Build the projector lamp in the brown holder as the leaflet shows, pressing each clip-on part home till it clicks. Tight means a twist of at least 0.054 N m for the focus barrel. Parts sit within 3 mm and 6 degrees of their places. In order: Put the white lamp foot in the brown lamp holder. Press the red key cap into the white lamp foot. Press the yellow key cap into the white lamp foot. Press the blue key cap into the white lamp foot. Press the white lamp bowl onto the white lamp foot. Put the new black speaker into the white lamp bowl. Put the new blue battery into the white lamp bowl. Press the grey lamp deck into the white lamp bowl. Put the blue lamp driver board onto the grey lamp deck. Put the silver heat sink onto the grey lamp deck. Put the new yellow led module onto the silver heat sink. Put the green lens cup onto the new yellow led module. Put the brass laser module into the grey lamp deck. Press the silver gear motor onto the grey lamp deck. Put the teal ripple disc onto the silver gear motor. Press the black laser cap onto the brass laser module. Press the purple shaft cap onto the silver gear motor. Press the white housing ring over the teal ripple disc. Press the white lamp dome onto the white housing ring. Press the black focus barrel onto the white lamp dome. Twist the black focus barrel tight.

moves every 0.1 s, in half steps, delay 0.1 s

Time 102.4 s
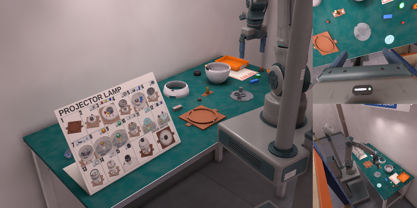C529 R603644616500600500587499549110e606537543

hold
R500494500
R500480500e500482500
R500464500e500464500
R500452500e501454498
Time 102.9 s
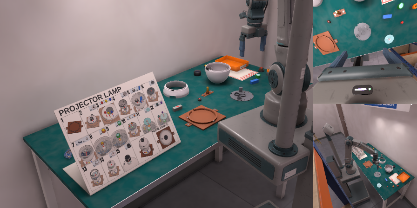C529 R603640616500600500587499549110e606533542

R500448500e500456496
R500452500e499456497
R500464500e500458504
R500480500e500466509
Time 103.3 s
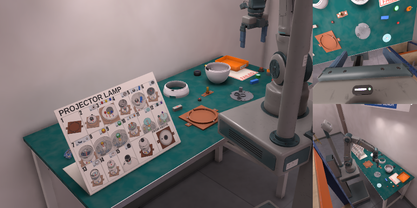C529 R603630616500600500587499549110e606524542

hold
hold
hold
hold
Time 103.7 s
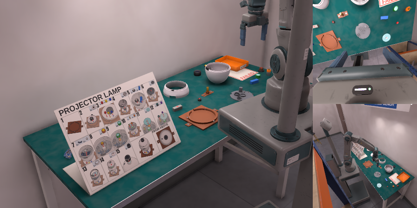C529 R603630616500600500587499549110e606522543

hold
B497500506
B491500520
B483499539
R499498497 B476499555
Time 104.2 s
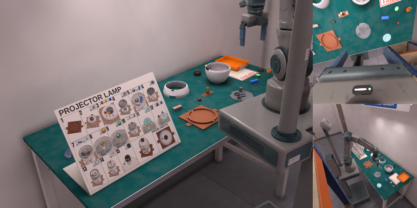C529 R599630612500600500584500554110e605522539

B473498562
B474499560
R500500500 B478499549
B485499531
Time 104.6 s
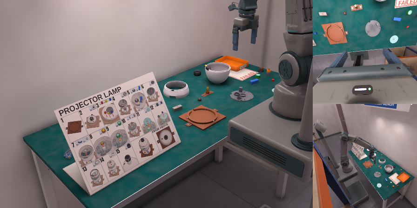C529 R588629600500600501575499566110e606522528

B495500515
R500500503 B510500511
B527500523
B541501541
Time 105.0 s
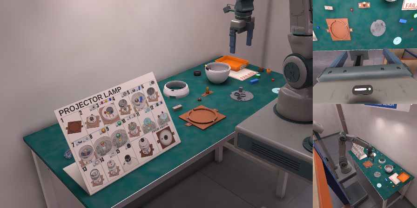C529 R583629597500600501571499570110e602522529

B549502553
B550502553
R499500499 B543502545
B529501530
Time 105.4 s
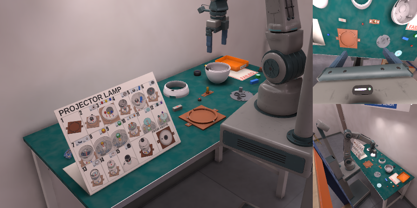C529 R553629604500600500561499579110e583522539

B513500513
R509498498
hold
R501500502
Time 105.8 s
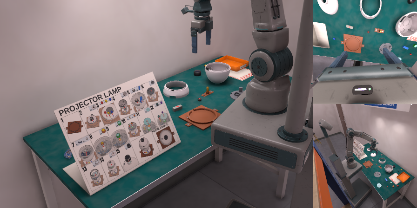C529 R546629605500600501558499582110e579522540

hold
hold
R499500498500500500460
R485506494500496500460
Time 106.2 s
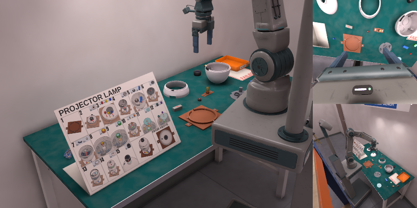C529 R546629605500600501558499582106e579522540

R464514488500492500470
R441526481500486500500
R422534473500482500500
R403542466500476500500
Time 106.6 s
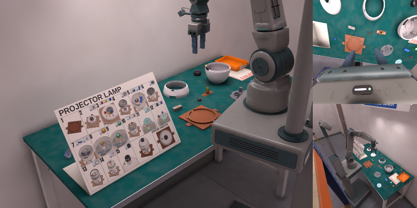C529 R537633602500600501552499586060e574523543

R389546461500472500500
R382550459500472500500
R382552459500472500500
R382554459500472503500
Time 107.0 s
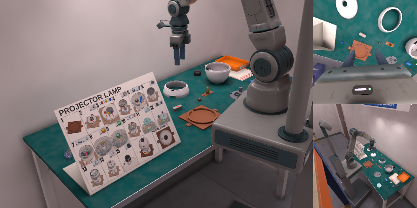C529 R514643594501600500534499594060e560529549

R382554459500472503500
R382552459500472500500
R382552459500472500500
R382552459501472502500
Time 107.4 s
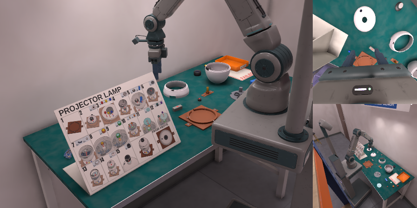C529 R489654586501600500514500599060e543539553

R382550459500472503500
R382550459500472503500
R383552461500472500500
R385554459500472500500
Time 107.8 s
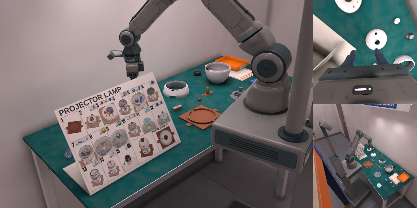C529 R464665577500600500494500600060e526554554

R386556461501472502500
R393556463500474503500
R401554467500476503500
R416548473501480502500
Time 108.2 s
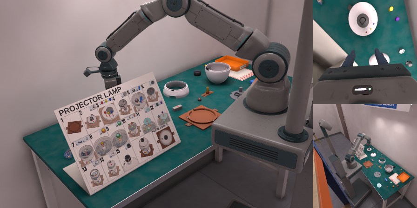C529 R440677569500600500474500597060e511575552

R433540477501484502500
R452530485501488502500
R468520492498492501500
R483510495498496501500
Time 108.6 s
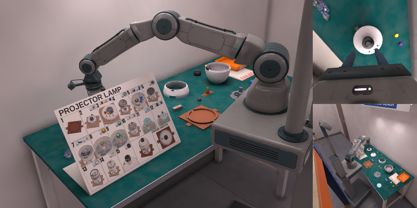C529 R427685565500600500464500593060e505590549

hold
hold
hold
R494500512503500500500
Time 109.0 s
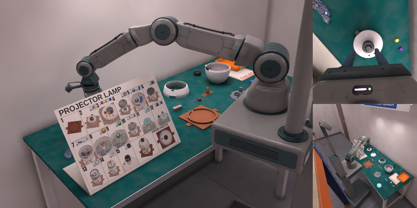C529 R426686564500600500463500593060e504590549

R491504520
R491520515
R497532505
R500534500
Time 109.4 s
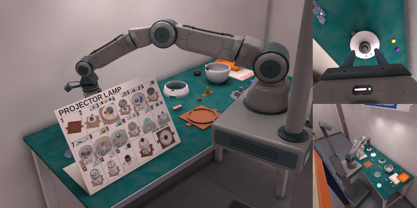C529 R424689567500600501463499593060e503596549

R502530499
R500522500
R500514500
R500506500
